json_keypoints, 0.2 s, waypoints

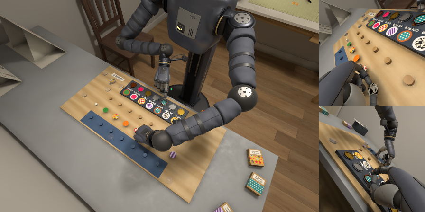R 347 63 850, 29 19 -94, 78 52 34, 0, tips 33 78 94, 28 110 121, 5 41 64, -10 37 58, -22 37 55. L 597 181 836, 0 0 -100, 5 100 0, 12, tips 17 -27 106, 17 -65 108, 6 -43 73, -10 -40 66, -21 -39 60. Base. Camera 785 421 1582, -41 -36 -84, -67 74 1
{"right": {"points": [312.8, 40.1, 962.7, 339.6, 57.5, 846.6, 355.3, 67.9, 853.5], "thumb": [32.6, 77.9, 94.2], "index": [28.4, 109.6, 121.1], "middle": [5.2, 40.5, 64.0], "ring": [-9.6, 37.4, 58.5], "little": [-22.0, 37.2, 54.8]}, "left": {"points": [596.9, 181.5, 955.5, 597.6, 197.1, 835.5, 596.1, 165.1, 835.6], "thumb": [16.9, -27.0, 106.3], "index": [17.5, -64.9, 107.9], "middle": [6.3, -43.2, 73.5], "ring": [-9.7, -40.1, 65.9], "little": [-21.3, -39.0, 59.5]}, "base": [0.0, 0.0, 0.000]}

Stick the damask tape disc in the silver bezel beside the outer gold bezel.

{"right": {"points": [312.6, 41.3, 963.6, 339.4, 58.7, 847.5, 355.1, 69.0, 854.4], "thumb": [32.6, 77.8, 94.2], "index": [28.4, 109.7, 121.1], "middle": [5.2, 40.5, 64.6], "ring": [-9.5, 37.5, 59.0], "little": [-21.3, 36.7, 55.4]}, "left": {"points": [596.9, 181.7, 955.0, 597.6, 196.4, 834.9, 596.2, 166.2, 835.0], "thumb": [16.9, -28.0, 105.9], "index": [17.4, -63.0, 107.0], "middle": [6.3, -43.2, 71.4], "ring": [-9.7, -40.1, 63.8], "little": [-21.3, -39.5, 57.5]}}
